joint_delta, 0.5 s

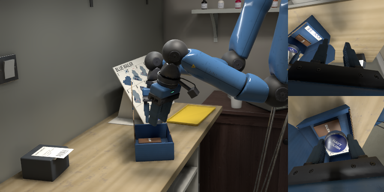R joints -16 15 87 6 -100 -73, 508 -65 102, -1 11 -99, -100 -1 1, 56. L joints 3 3 116 12 -104 -34, 485 195 187, 25 -18 -95, 58 81 0, 40. Torso joints 816. Base. Camera 426 1293 541, 9 -97 -25, -100 -8 -3

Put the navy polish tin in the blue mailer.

R448530439510535485498 L500499502500500500500 B500500500
